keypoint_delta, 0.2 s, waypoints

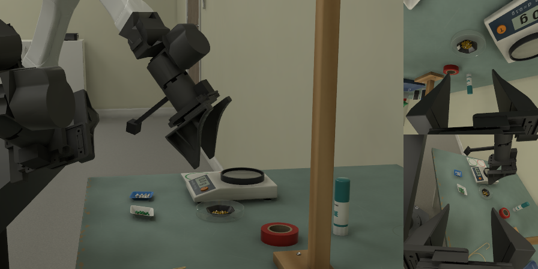R -192 156 862, 36 48 80, 92 -35 -20, 75. L -2 261 1083, 57 79 -21, 36 -1 93, 75. Camera 367, 0 20 98, 100 0 0

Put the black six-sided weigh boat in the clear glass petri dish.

done
